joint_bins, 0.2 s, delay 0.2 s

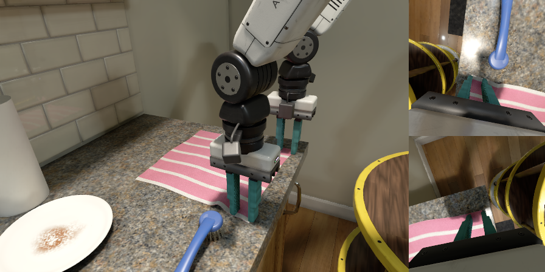R joints -5 21 11 128 -23 35 -53, 461 -75 14, 1 0 -100, -100 4 -1, 27. L joints 13 18 11 127 -22 36 -78, 471 197 14, 0 0 -100, 100 -5 0, 27. Camera 322 557 369, 48 -76 -45, -86 -50 -7

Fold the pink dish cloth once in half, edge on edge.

128 130 128 125 128 129 127 38 128 130 128 125 128 129 128 38
